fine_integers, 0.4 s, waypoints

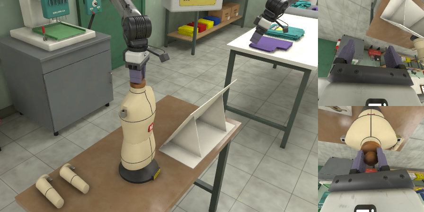R 645 -459 438, -1 0 -100, 83 -56 -1, 31. L 358 203 439, -21 -27 -94, 76 -65 2, 78. Base. Camera 1520 -664 877, -81 26 -53, 29 96 3
64451,-45937,43822,-27712,-14746,109,3108,35806,20324,43939,26788,12177,-4560,7790,0,0,0

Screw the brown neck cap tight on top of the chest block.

64518,-45727,43518,-30564,-7103,96,4608,35801,20396,43977,26798,12174,-4535,7790,3,-5,0
